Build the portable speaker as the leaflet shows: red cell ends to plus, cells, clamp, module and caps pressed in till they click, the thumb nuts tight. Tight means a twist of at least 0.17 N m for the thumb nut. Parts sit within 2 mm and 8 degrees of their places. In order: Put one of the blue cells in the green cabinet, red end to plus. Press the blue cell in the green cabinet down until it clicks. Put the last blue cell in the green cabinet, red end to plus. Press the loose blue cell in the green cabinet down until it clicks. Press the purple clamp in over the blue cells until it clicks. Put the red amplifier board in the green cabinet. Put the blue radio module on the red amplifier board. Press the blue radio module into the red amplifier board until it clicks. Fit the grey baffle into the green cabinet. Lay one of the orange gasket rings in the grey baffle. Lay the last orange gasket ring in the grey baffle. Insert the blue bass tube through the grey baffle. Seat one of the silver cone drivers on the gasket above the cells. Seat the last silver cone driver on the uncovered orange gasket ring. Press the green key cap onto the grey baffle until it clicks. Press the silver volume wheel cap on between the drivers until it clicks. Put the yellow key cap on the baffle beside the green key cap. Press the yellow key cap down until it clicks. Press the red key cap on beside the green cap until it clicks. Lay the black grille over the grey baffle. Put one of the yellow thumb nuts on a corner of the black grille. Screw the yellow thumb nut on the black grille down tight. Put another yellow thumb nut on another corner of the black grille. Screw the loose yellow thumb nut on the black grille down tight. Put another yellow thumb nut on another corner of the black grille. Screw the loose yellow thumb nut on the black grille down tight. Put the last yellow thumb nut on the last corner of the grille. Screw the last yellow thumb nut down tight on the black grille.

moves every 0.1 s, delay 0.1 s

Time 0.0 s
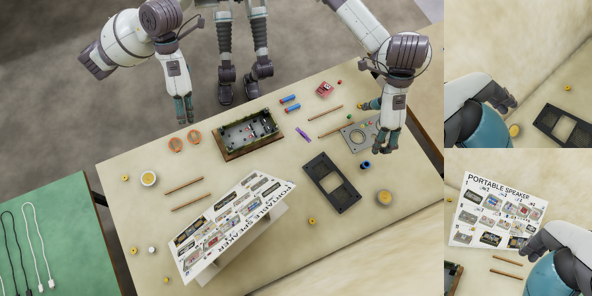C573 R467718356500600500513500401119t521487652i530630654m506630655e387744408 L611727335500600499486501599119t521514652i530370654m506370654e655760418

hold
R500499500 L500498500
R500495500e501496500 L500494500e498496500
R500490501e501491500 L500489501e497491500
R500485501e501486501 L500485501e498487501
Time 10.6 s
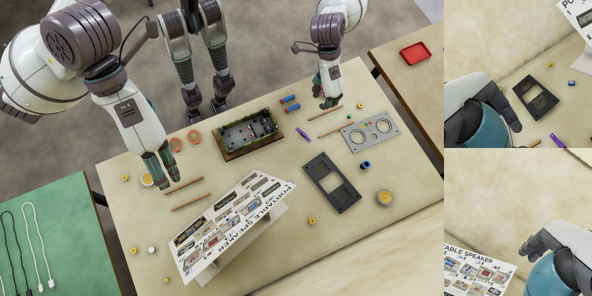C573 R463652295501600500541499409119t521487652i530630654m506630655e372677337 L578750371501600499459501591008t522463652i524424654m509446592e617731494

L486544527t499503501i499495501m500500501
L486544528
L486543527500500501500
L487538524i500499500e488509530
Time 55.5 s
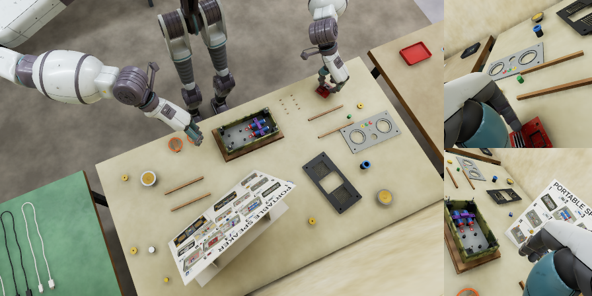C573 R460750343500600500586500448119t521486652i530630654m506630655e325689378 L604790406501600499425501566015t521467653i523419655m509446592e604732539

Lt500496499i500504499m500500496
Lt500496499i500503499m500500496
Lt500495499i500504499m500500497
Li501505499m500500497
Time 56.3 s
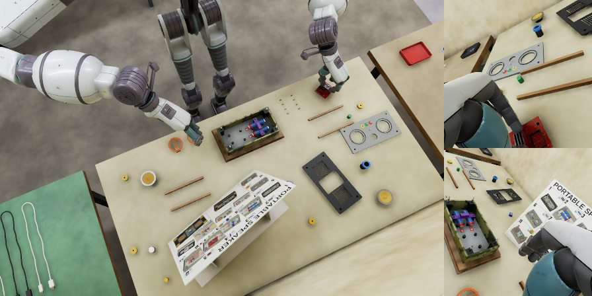C573 R460750343500600500586500449119t521486652i530630654m506630655e325689378 L604790406501600499425501566009t522464652i524423654m509445583e604732539

Lt501488497i502511497m500499498
Lm500499498
Lt501487497i501512496m500499498
L499499500e503497499
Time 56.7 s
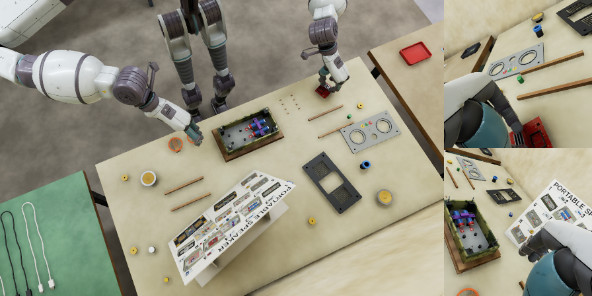C573 R460750343500600500586500448119t521486652i530630654m506630655e325689378 L604790406501600499425501566009t522463652i524424654m509444580e603732539

L497491499
L494482496
L481478488
L467480481500502500500
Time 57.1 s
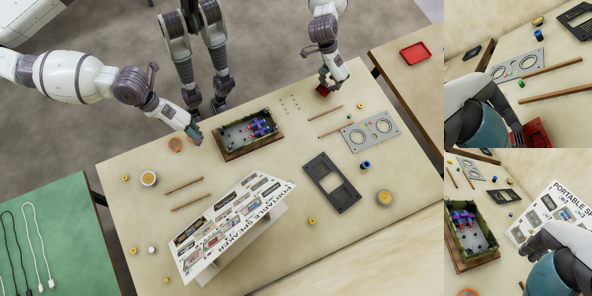C573 R460750343500600500586500449119t521486652i530630654m506630655e325689378 L602785405501600499425501566009t521463653i524424654m509444579e605731538

L459484477500503500500
L457486475501504500500e490529462
L456487475501505500500e489528459
L456487475500505500500e487527459
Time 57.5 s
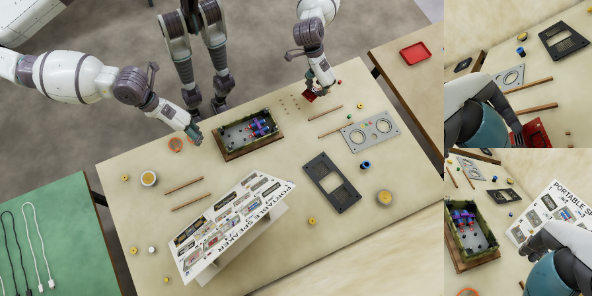C573 R460750343500600500586500448119t521486652i530630654m506630655e325689378 L582777393501600499429501570009t521463653i524424654m509444579e600745520

L456488476500506500500
L457486476500506501500
L456487476500506501500
L456488475500506500500
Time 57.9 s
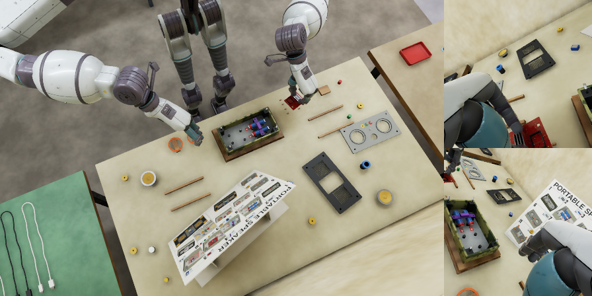C573 R460750343500600500586500448119t521486652i530630654m506630655e325689378 L566773383501600499434501575009t521463653i524424654m509444579e595754506

L457487475500506500500e482516453
L457487476500506501500e482513453
L457487476500507501500
L456488476500507500500t503488497i502512497m500500499
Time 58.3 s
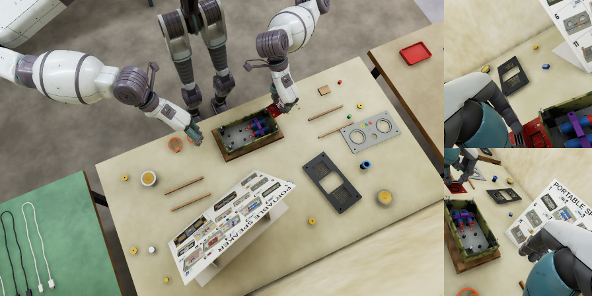C573 R460750343500600500586500448119t521486652i530630654m506630655e325689378 L547767372501600499442501581009t521463653i524424654m509444579e588761486

L456487476500506500500
L456488476500506501500
L457488475500506501500e476502456
L457491476500506500500
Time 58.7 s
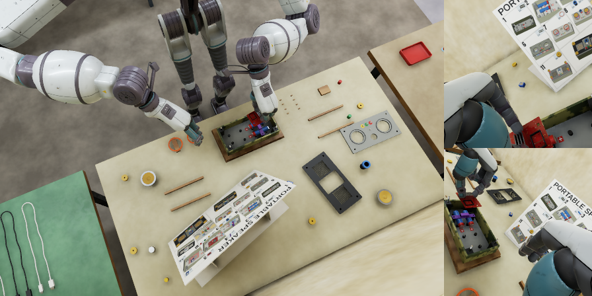C573 R460750343500600500586500448119t521486652i530630654m506630655e325689378 L528762362501600500449501586009t522463653i524424655m509444579e577766466

L461504478500505500500
L467520482500505501500
L480529489499504501500
L493532496499504500500e502504515
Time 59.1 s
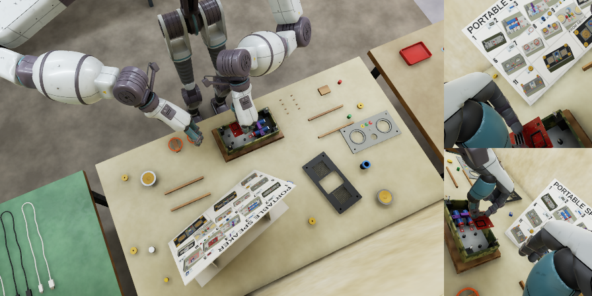C573 R460750343500600500586500448119t521486652i530630654m506630655e325689378 L512768352501600500457500590009t522463653i524424655m509444579e566768454

L500529501e507502517
L502522501499501501500
L501512501499501501500
hold
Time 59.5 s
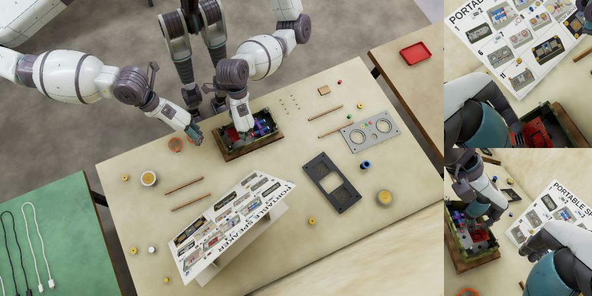C573 R460750343500600500586500449119t521486652i530630654m506630655e325689378 L512777352501600500459501591009t522463653i524424655m509444579e568768458

hold
hold
L501507501500499501500
L501514501499499501500
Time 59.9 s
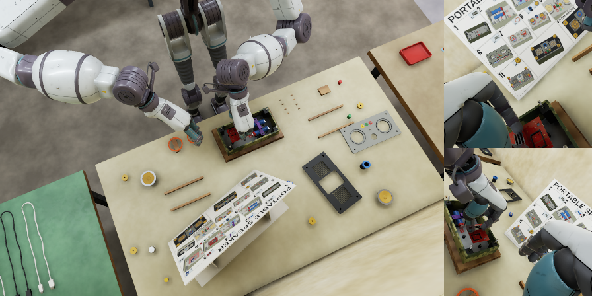C573 R460750343500600500586500448119t521486652i530630654m506630655e325689378 L512778352500600499459501591009t522463653i524424655m509444579e568769460

L501518501499499501500
L501516501499499501500
L500512501
L500507500
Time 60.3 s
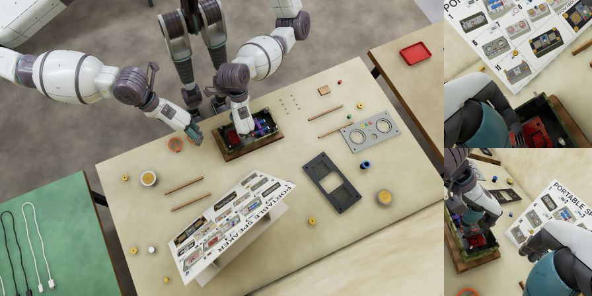C573 R460750343500600500586500449119t521486652i530630654m506630655e325689378 L513785352499600498458501591009t522463653i524424655m509444579e568770465

hold
hold
hold
L500500501500500499500
L500501500
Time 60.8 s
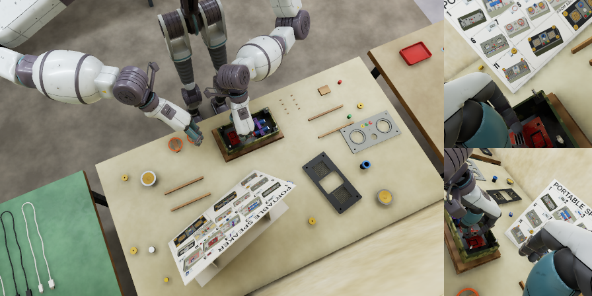C573 R460750343500600500586500448119t521486652i530630654m506630655e325689378 L513785352499600498458502591009t522463653i524424655m509444579e568770465

L500501500500500499500
hold
L500501500
L500502500
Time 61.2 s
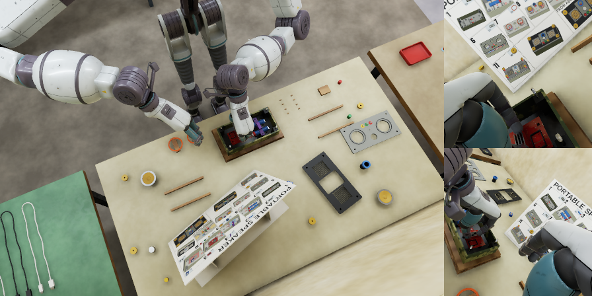C573 R460750343500600500586500448119t521486652i530630654m506630655e325689378 L513786352501600498458502591009t522463653i524424655m509444579e567770465

L500503500
L500503500
L500503500
L500503500
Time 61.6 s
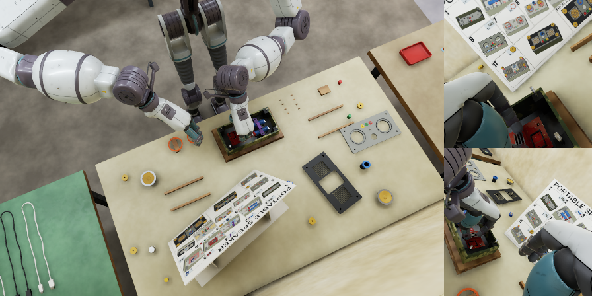C573 R460750343500600500586500448119t521486652i530630654m506630655e325689378 L513787352501600498458502591009t522463653i524424655m509444579e567770465

L500503500
L500502500
L500501500
L500501500
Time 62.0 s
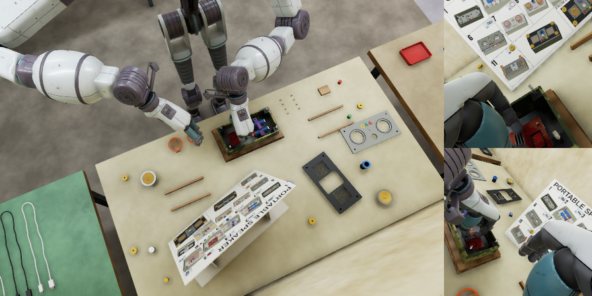C573 R460750343500600500586500448119t521486652i530630654m506630655e325689378 L513788352501600498458502591009t522463653i524424655m509444579e567770466

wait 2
Lt500491498i501509497
Lt500497499i500503499
L500499500t500501500i500499500
hold
Lt500501500i500499500
hold
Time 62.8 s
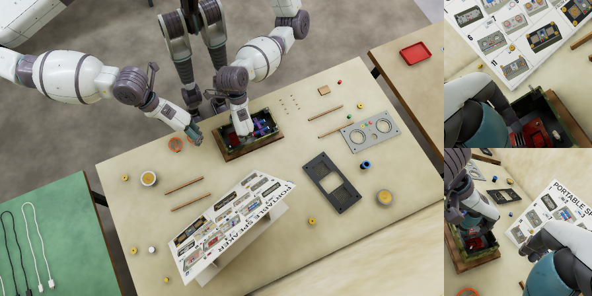C573 R460750343500600500586500448119t521486652i530630654m506630655e325689378 L513788352501600498458502591011t522465653i524423655m509444579e567770466

Lt501502500i500498500
hold
Lt500501500i500499500
Li499498500m500501506
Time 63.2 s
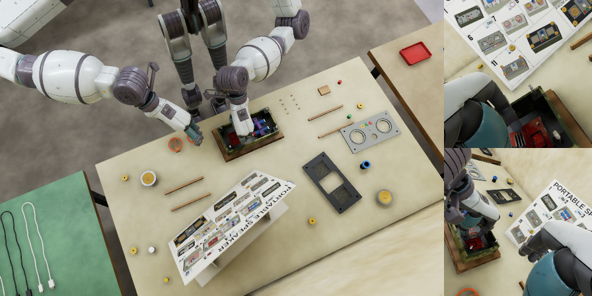C573 R460750343500600500586500449119t521486652i530630654m506630655e325689378 L513788352501600498458502591014t523467653i524421655m509444579e567770466

Lt499499500i499498500m500502509
Li499498500m500503507
Lm500500506
Li500499500m499499506
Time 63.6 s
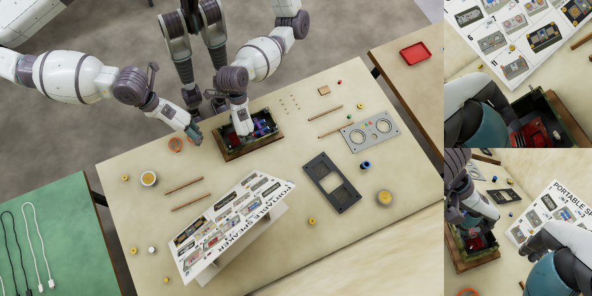C573 R460750343500600500586500448119t521486652i530630654m506630655e325689378 L513788352501600498458502591013t522466653i523418655m509447587e567770466

hold
L500498500
L500493500m500500501e503497495
L501486499
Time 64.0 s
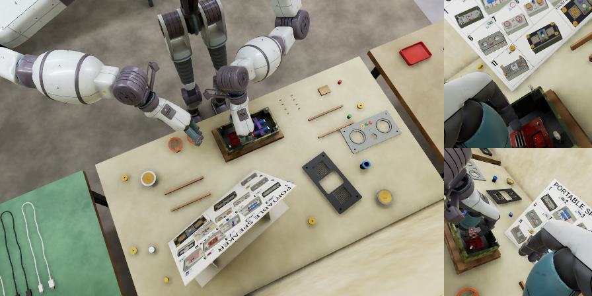C573 R460750343500600500586500449119t521486652i530630654m506630655e325689378 L513788352501600498458502591014t522466653i523417655m508446592e567770466

L504478496
L508475492
L515481484501498500500
L521490477501495500500
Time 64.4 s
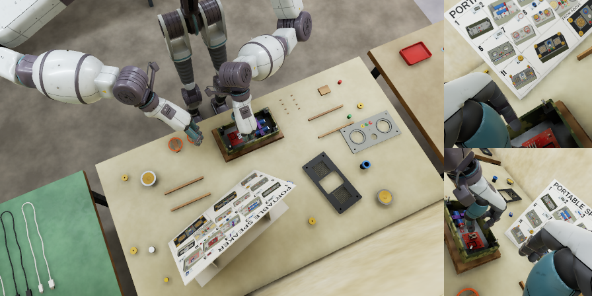C573 R460750343500600500586500449119t521486652i530630654m506630655e325689378 L515778350501600498458502591014t522466653i523417655m508446592e569769461

L524497475501492500500e501495484
L524501476500489500500e499496485
L523503477500488500500
L521503478500488500500
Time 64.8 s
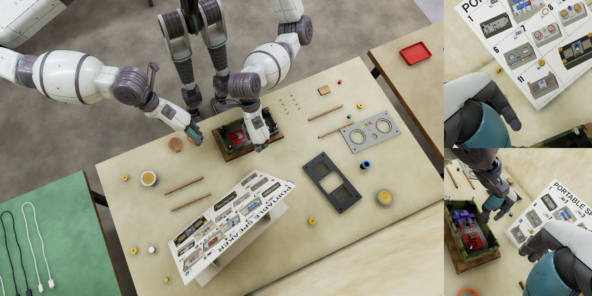C573 R460750343500600500586500448119t521486652i530630654m506630655e325689378 L526778340500600499446501584014t522466653i523417655m508446592e569766454

L520502479500487499500
L519503480500487499500
L519503480500488500500
L519503480500488500500e494495484
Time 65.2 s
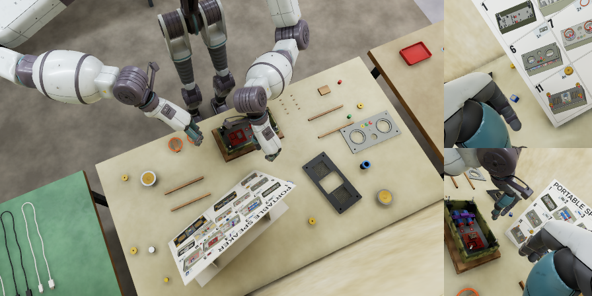C573 R460750343500600500586500448119t521486652i530630654m506630655e325689378 L536779330500600500430500571014t522466653i523417655m508446592e564766446

L519502481500487500500e494494483
L518503481500488500500
L519503480500488500500
L519502480500488500500
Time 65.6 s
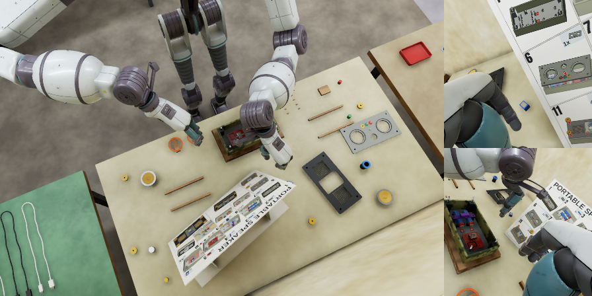C573 R460750343500600500586500448119t521486652i530630654m506630655e325689378 L544780321498600501418498557014t522466653i523417655m508446592e561763439

L520503480500488500500
L521503478500488500500
L522503477500488500500
L522503477500488500500e496488478
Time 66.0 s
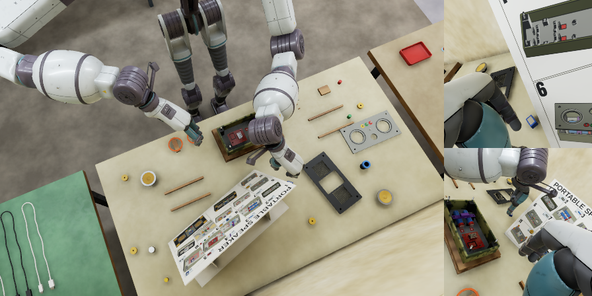C573 R460750343500600500586500448119t521486652i530630654m506630655e325689378 L552781314497600501410497543014t522466653i523417655m508446592e559761432

L519502480500490500500
L515501485499493499500
L507501492499497499500
hold
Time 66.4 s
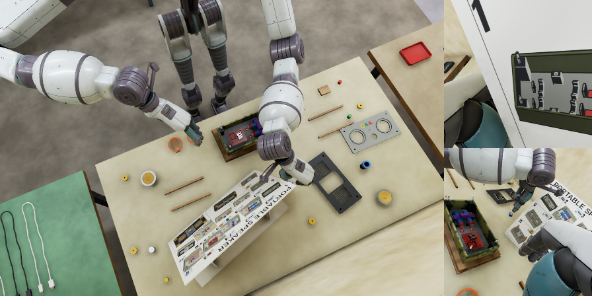C573 R460750343500600500586500449119t521486652i530630654m506630655e325689378 L560782306497600501405497530014t522466653i523417655m508446592e557756424

hold
hold
L501509500
L501518500
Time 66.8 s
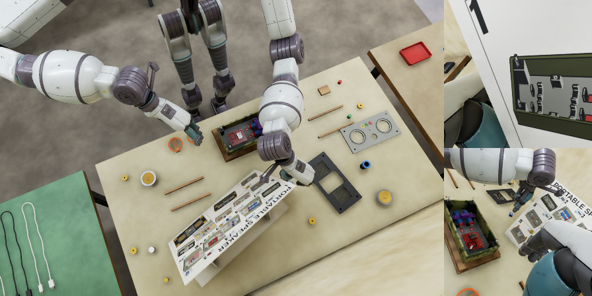C573 R460750343500600500586500448119t521486652i530630654m506630655e325689378 L560782306497600501405497531014t522466653i523417655m508446592e557756424

L500524500
L500522499
L500516500
L500509501
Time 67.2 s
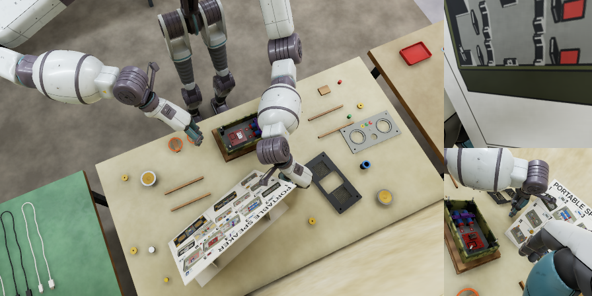C573 R460750343500600500586500448119t521486652i530630654m506630655e325689378 L560793306497600501405497531014t522466653i523417655m508446592e555758426

hold
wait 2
Lt500498500i500503500
Lt499496500i500505500
hold
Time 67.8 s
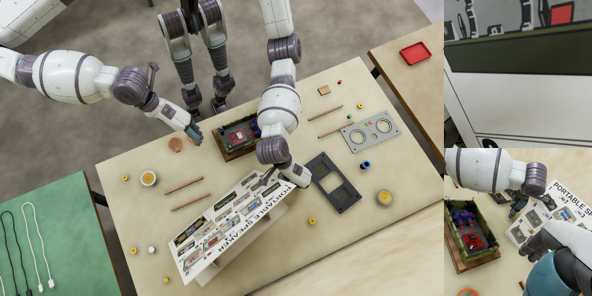C573 R460750343500600500586500448119t521486652i530630654m506630655e325689378 L560793306498600500405498531014t522466653i523418655m508446592e555759426

Lt500497500i501505500
Lt500497500i501505500
Lt500497500i501506500
Lt500499500i500503499
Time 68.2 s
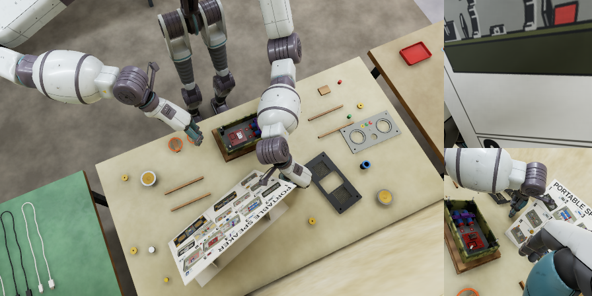C573 R460750343500600500586500449119t521486652i530630654m506630655e325689378 L560793306498600500405498531008t521462653i524422655m508446592e555759426

Lt501495498i501507497m500500498
Lt501490497i501511496m500501496
Lt502489497i502511497
Lt501489497m500500496
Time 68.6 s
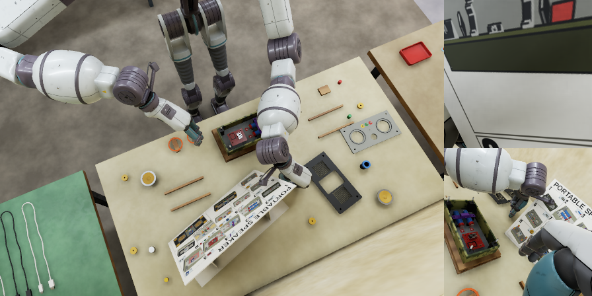C573 R460750343500600500586500449119t521486652i530630654m506630655e325689378 L560793306498600501405497531006t521462653i524424654m508446591e555759426

L497499502m500500496
L493497506500502500500m500500496
L487493511500505500500m500500496e505504509
L481490517500507500500e506506513
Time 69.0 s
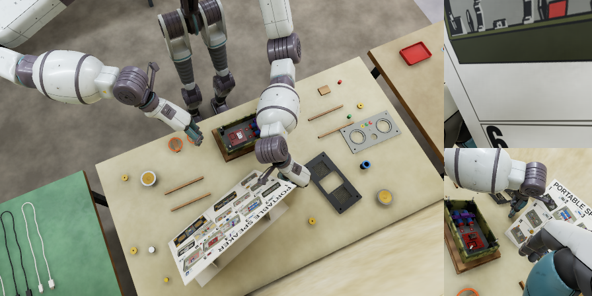C573 R460750343500600500586500448119t521486652i530630654m506630655e325689378 L558792308497600501406497533006t521461653i524424655m508446585e556760429

L477488521500508500500m500500496
L476488522501509501500
L477488522501510501500t502490497m500499497
L476489522501510500500
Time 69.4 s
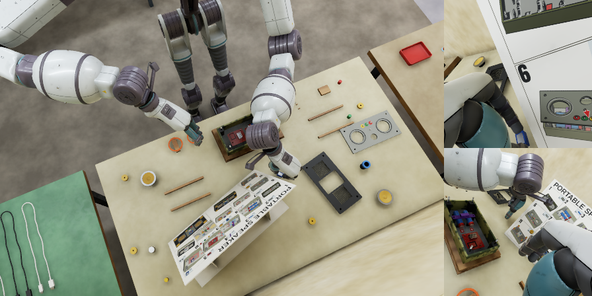C573 R460750343500600500586500449119t521486652i530630654m506630655e325689378 L548787316498600501410498544006t521461653i524424655m509446581e557764436

L476488521501510500500
L476488521501511500500m500499499e507503512
L477488521501512500500e508503512
L477488521500511501500e506503511
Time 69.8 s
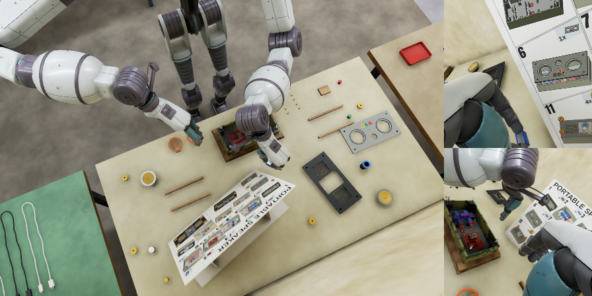C573 R460750343500600500586500449119t521486652i530630654m506630655e325689378 L539782324498600501418498556006t521461652i524424655m509445579e558765440

L476488522501511501500
L477488522501511500500
L476488521501512500500
L476488521501512501500
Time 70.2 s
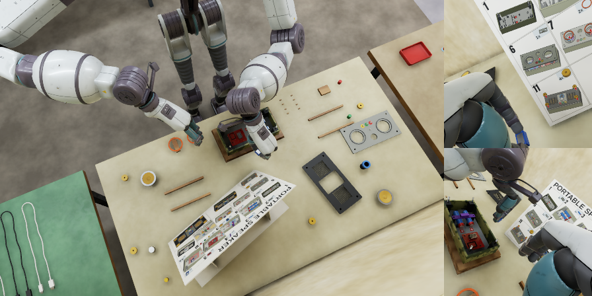C573 R460750343500600500586500449119t521486652i530630654m506630655e325689378 L527777335499600502430498571007t521461652i524424655m509444579e561767446

L476487521501511501500
L476488521501511500500e503501505
L476489521500510500500e504500504
L477491522500510500500
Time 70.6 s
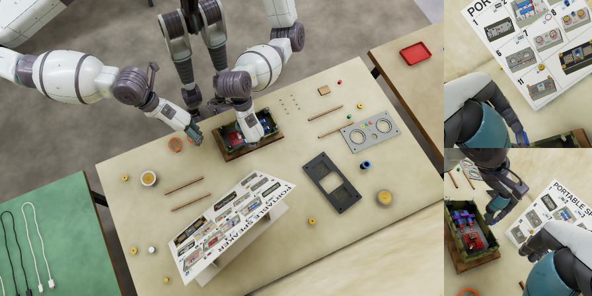C573 R460750343500600500586500449119t521486652i530630654m506630655e325689378 L517772342499600502441498581007t521461652i524424655m509444579e561768448

L478499521501510501500
L481510517501509501500
L488517511501507500500
L495520504501506500500
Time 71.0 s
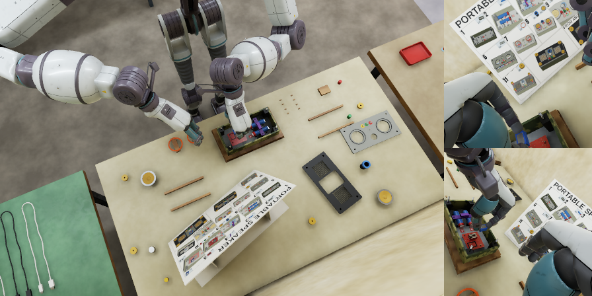C573 R460750343500600500586500449119t521486652i530630654m506630655e325689378 L507772352500600502455498589007t521461652i524424655m509444579e562769454

L499515500
L500507500500501501500
L500501500
hold
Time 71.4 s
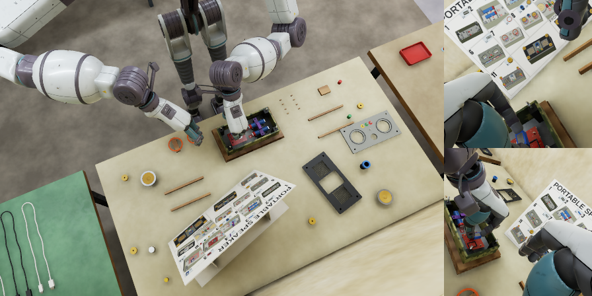C573 R460750343500600500586500448119t521486652i530630654m506630655e325689378 L507778352500600503459497591007t521461652i524424655m509444579e563770456

hold
L500507500499500501500
L500514500498499502500
L501519501499498502500t503489497i501509497e502503513
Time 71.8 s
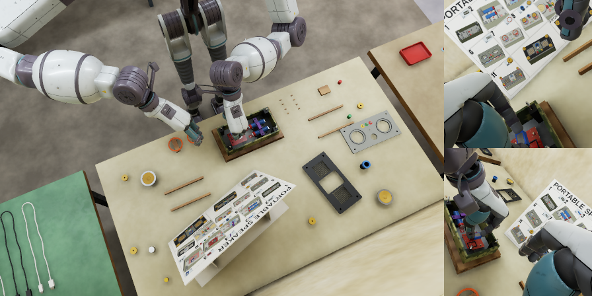C573 R460750343500600500586500448119t521486652i530630654m506630655e325689378 L506778352499600502459498591007t521461652i524424655m509444579e563770457

L501518501499498502500e503502511
L500513501
L500508501
L500502499499500500500
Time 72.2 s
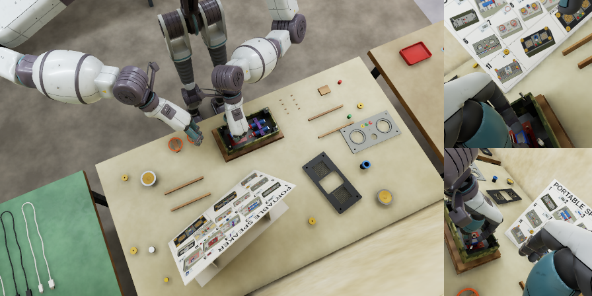C573 R460750343500600500586500449119t521486652i530630654m506630655e325689378 L507786352496600501457497590007t522461652i524424654m509444579e563771462

hold
hold
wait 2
L500500500500501499500
L500500500500502499500
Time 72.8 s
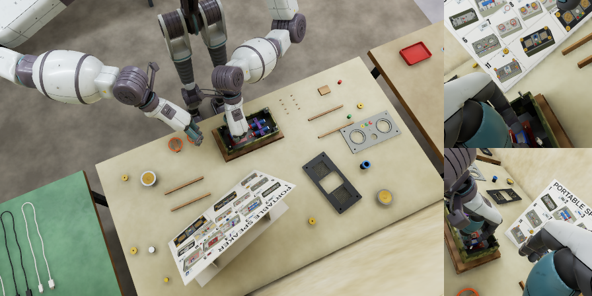C573 R460750343500600500586500448119t521486652i530630654m506630655e325689378 L507786352496600500457498590007t522461652i524424654m509444579e563771462

L500500500500502499500
L499501500501502499500
L499501500501502499500
hold
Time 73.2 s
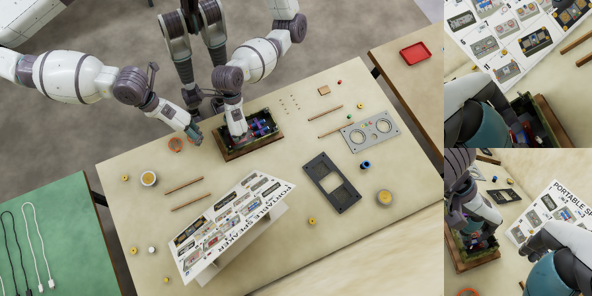C573 R460750343500600500586500449119t521486652i530630654m506630655e325689378 L507786352498600501459499591007t523461652i524424654m509444579e564771461

L500500501500501499500
L500501501t501489497
L500502500
L500503500
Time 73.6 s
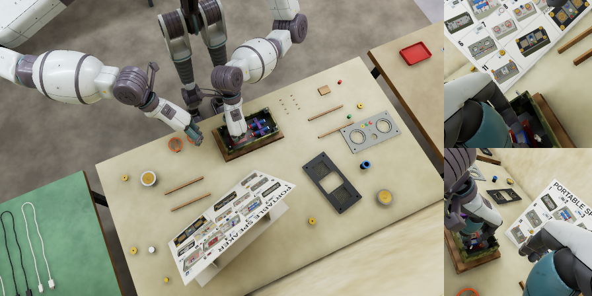C573 R460750343500600500586500449119t521486652i530630654m506630655e325689378 L506787352500600501461499592007t522461652i524424654m509444579e565771461

L500503500
L500503500
L500503500
L500503500
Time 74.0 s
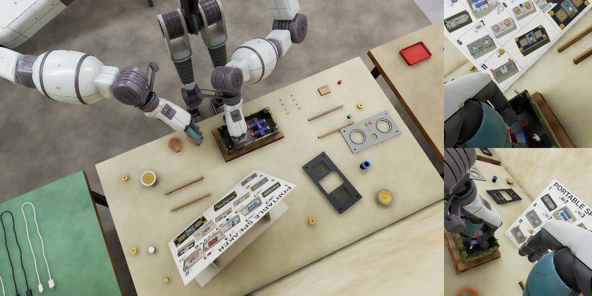C573 R460750343500600500586500448119t521486652i530630654m506630655e325689378 L506788352499600501461499592006t522461652i524424654m509444579e564771462

L500504500
L500505500
hold
L500505501
